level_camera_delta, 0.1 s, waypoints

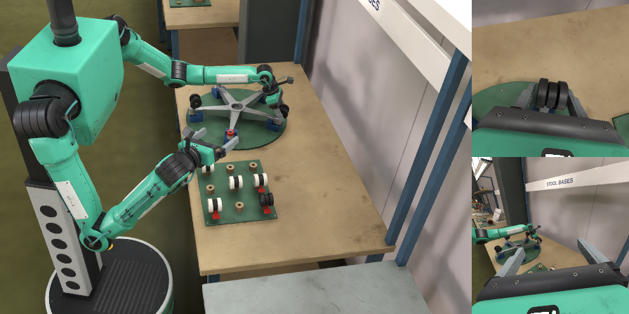R -22 895 1109, 57 7 82, 81 -19 -55, 110. L 246 1240 1702, 45 89 -11, -23 0 -97, 62. Base. Camera 1329, 2 66 75, 100 -3 0

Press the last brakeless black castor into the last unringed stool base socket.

R500500500500500500500 L499500500500500501510 B500500500
